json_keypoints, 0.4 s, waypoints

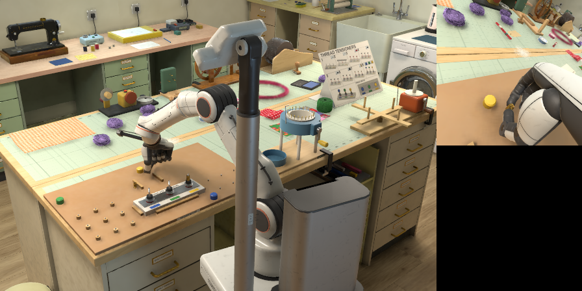R 775 152 27, 7 10 -99, 80 -59 0, 0, tips 24 51 154, 26 79 156, 9 62 96, -14 57 86, -30 57 78. Base. Camera -973 645 1042, 81 -37 -45, -41 -91 0
{"arm": {"points": [766.6, 139.4, 146.2, 767.4, 157.6, 27.1, 783.5, 145.7, 27.1], "thumb": [24.1, 50.9, 153.7], "index": [26.0, 78.9, 156.5], "middle": [9.4, 62.2, 96.5], "ring": [-13.5, 57.2, 86.4], "little": [-29.6, 56.6, 77.7]}, "base": [0.0, 0.0, 0.000]}

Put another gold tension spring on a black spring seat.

{"arm": {"points": [705.7, 136.3, 196.8, 704.8, 154.4, 77.7, 722.3, 144.1, 77.8], "thumb": [25.0, 57.6, 151.3], "index": [27.0, 72.1, 153.3], "middle": [9.5, 62.2, 91.1], "ring": [-13.9, 58.6, 81.1], "little": [-30.0, 58.1, 73.6]}, "base": [-0.2, 0.1, 0.000]}
